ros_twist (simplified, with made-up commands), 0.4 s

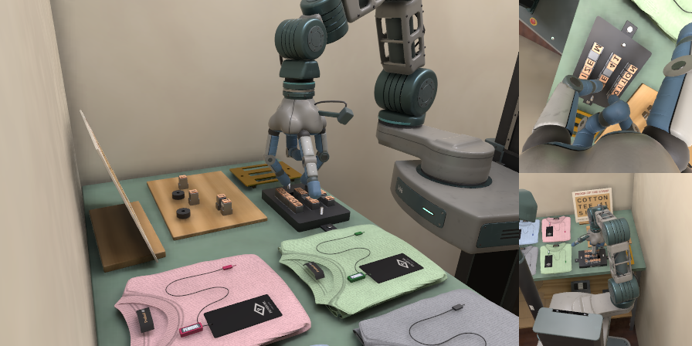R 442 27 63, -1 5 -100, 100 -2 -1, 20, tips 0 -20 158, 126 0 136, 0 20 158, 23 0 98. Base. Camera 650 702 353, -18 -91 -37, -98 19 2

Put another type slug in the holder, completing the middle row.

twist: {linear: {x: 0.103, y: 0.023, z: 0.014}, angular: {x: -0.04, y: 0.08, z: -1.98}}
gripper: {position: 0.020}
thumb: {thumb_x: 0.000, thumb_y: 0.000, thumb_z: 0.000}
index: {index_x: 0.000, index_y: 0.000, index_z: 0.000}
middle: {middle_x: 0.000, middle_y: 0.000, middle_z: 0.000}
ring: {ring_x: 0.000, ring_y: 0.000, ring_z: 0.000}
cmd_vel: {linear: {x: 0.000, y: 0.000}, angular: {z: 0.000}}
